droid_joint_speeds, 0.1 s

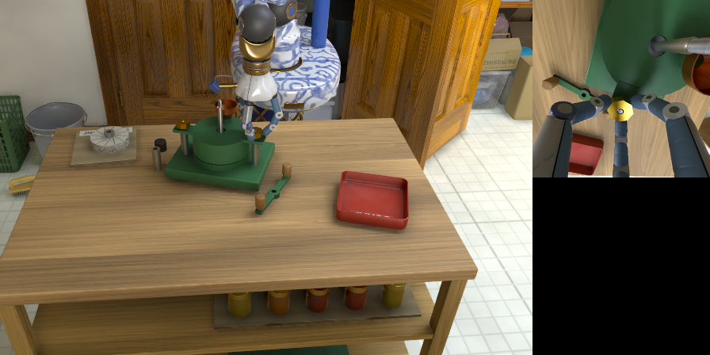R joints 47 41 53 92 -36 66 -138, 546 -98 123, 0 -1 -100, -89 46 0, 30, tips 0 -23 146, 20 12 147, -20 11 146. Torso joints 523. Base. Camera 1601 -176 761, -80 8 -59, 8 100 2

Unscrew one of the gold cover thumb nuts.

[0.00, 0.00, 0.00, 0.00, 0.00, 0.00, 0.00, 0.77, 0.000, 0.000, 0.000, 0.003, 0.013, 0.000, -0.015, 0.005, 0.002, 0.000, 0.000, 0.000, 0.00]
